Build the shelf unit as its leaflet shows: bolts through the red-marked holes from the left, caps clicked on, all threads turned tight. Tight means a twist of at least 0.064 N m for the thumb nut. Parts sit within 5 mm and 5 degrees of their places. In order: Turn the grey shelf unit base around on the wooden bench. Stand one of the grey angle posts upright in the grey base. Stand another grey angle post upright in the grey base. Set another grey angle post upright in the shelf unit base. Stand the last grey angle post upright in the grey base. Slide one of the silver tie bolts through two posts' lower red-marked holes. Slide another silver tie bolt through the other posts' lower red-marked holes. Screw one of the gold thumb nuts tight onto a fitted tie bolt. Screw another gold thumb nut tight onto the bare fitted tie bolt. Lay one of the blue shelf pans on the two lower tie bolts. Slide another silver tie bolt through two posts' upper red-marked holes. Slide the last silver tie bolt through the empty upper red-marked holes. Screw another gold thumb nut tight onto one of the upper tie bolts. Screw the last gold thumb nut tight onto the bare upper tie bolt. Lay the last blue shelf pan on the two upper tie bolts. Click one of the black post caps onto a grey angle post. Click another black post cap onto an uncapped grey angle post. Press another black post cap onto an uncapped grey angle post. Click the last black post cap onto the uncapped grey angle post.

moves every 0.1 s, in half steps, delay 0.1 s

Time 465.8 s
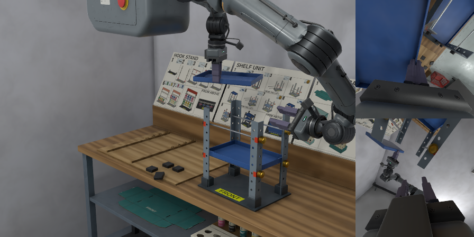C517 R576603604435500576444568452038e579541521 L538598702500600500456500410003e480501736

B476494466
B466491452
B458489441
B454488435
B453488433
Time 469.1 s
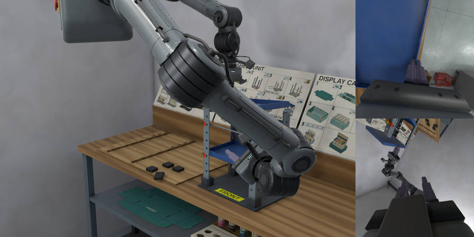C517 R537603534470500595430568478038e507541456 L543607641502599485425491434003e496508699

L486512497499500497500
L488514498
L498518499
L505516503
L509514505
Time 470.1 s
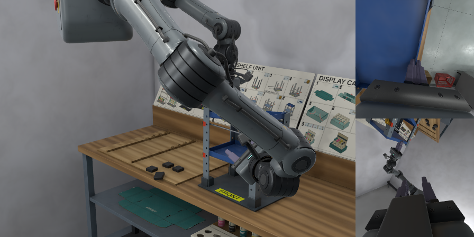C517 R537603534470500595430568478038e507541456 L542616641502599487425492434003e496513697

L501510498516500499500
L501510498516500499500
L501508498513502500500
L501504498509502500500
hold
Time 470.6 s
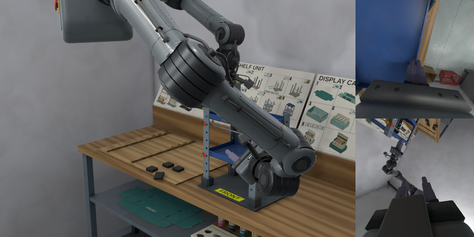C517 R537603534470500595430568478038e507541456 L542619640501600500425501434003e502514690

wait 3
L502498501
hold
hold
L502498501
hold
hold
L500506500
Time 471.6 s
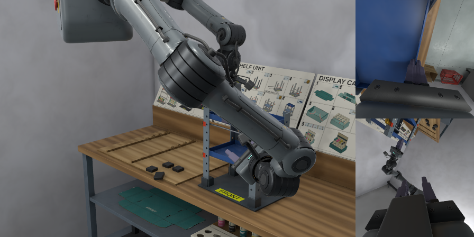C517 R537603534470500595430568478038e507541456 L542620640501600502425502434003e503514689

L500516500
L500518500
L500512500499500497500
L499508502
L499508502
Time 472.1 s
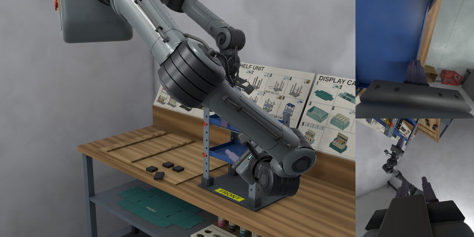C517 R537603534470500595430568478038e507541456 L542624640501600501425502434003e502516689

hold
L503500499
hold
hold
hold
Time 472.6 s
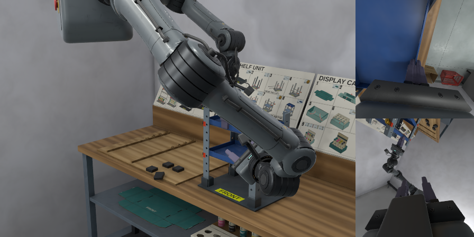C517 R537603534470500595430568478038e507541456 L542625640501600501425502434003e503517689

L500500500500500500513
hold
hold
hold
hold
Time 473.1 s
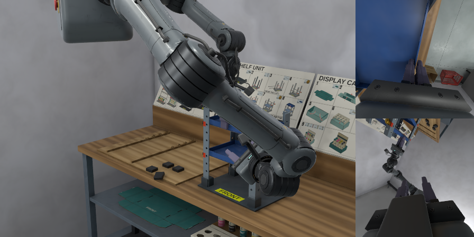C517 R537603534470500595430568478038e507541456 L542625640501600501425501434015e503517688

hold
L499494502
L499480502
L500464500
L500448500
L500434500
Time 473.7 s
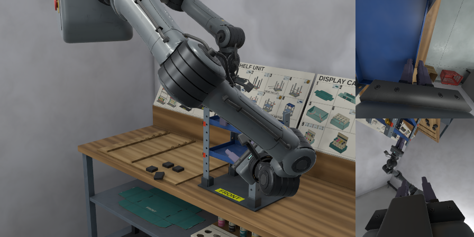C517 R537603534470500595430568478038e507541456 L542620640501600501425502434016e502514690

L502420501e498448512
L502424501
L500442500
L498466499
L500486500
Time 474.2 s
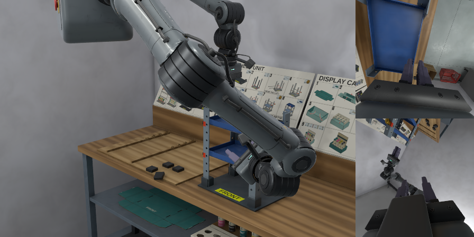C517 R537603534470500595430568478038e507541456 L542601640502600501425502434016e501503693

hold
hold
L484504501501496498500
L466508505503488495532
L444516511502470492500
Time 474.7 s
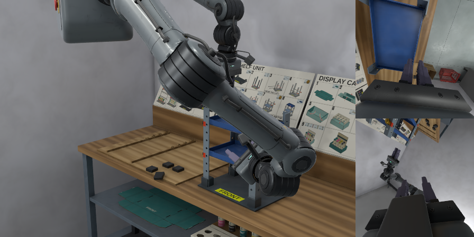C517 R538603534470500595430568478038e507541456 L541600640502600501426502433016e501502694

L428524516498454490500
L418534522497444492500
L418542527497440492500
L422548529498438490500
L423554534497438489500
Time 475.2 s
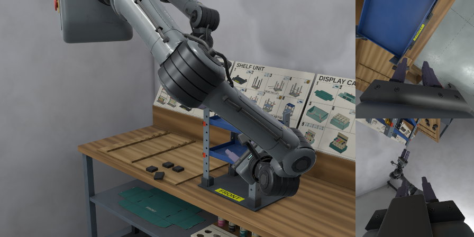C517 R537603534470500595430568478038e507541456 L521607646509600504461507408047e489510705

L429560537497438489500e438538533
L431566541497438489500e436536527
L436570541497440489500
L439574542497440489500
L444578545496440486500
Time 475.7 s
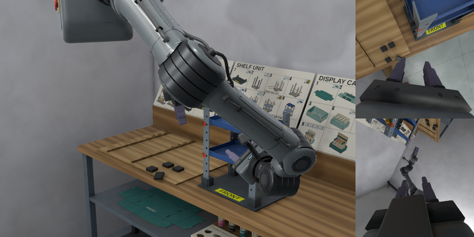C517 R537603534470500595430568478038e507541456 L500627657516598509526504404048e467523715

L448582547496440486500
L451588551496440486500e440528507
L458592550497440485500e455532499
L465596549496440482500e469542490
L471600546496442482500e482548483
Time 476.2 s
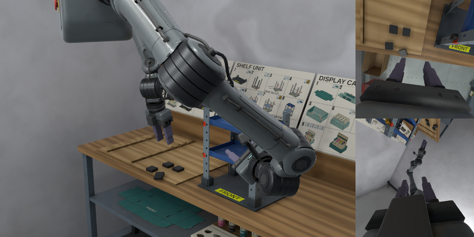C517 R537603534470500595430568478038e507541456 L487649669521596516572496431048e453530716

L480598537494446481500e493556474
L490594524493454483500
L496574512496474491500
L502548501
L504522497
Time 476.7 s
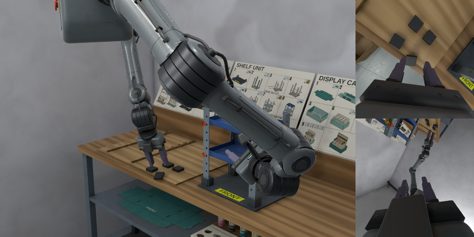C517 R537603534470500595430568478038e507541456 L481674678525594523593483469048e451545709

L501506498
hold
hold
L498512499
L497524501
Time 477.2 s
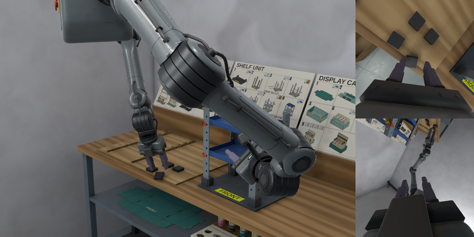C517 R537603534470500595430568478038e507541456 L482677678525594523593482469048e452547708

L498530499
L498530499
L498526499501500498500
L500520500
L500512500
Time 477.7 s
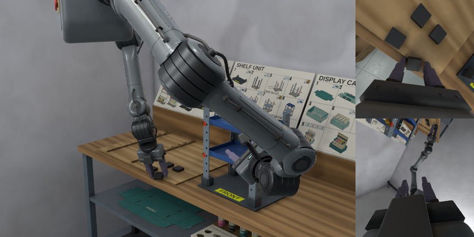C517 R537603534470500595430568478038e507541456 L481685678526594523593482469048e453552704

hold
hold
L500500500500500500460
L500500500500500500460
L500500500500500500460
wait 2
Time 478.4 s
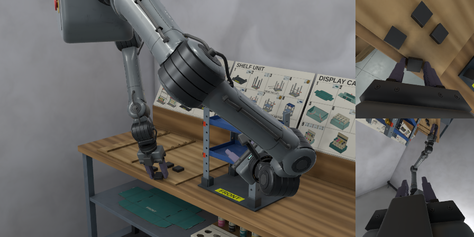C517 R537603534470500595430568478038e507541456 L482686678526594523593482469041e453553703

L500500500500500500465
hold
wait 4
L500484500
L500464500
L499442502499502502500
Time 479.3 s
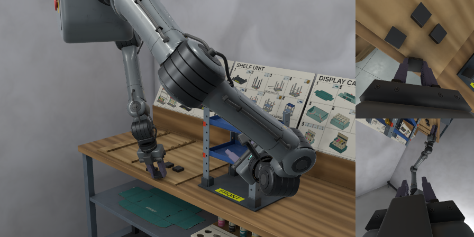C517 R537603534470500595430568478038e507541456 L481683678526594523593482469034e453552704

L501428498499508502500e493448539
L512422490499526506500e496440538
L522422480498546512500e483442536
L530418473495556513500
L535416469496558512500
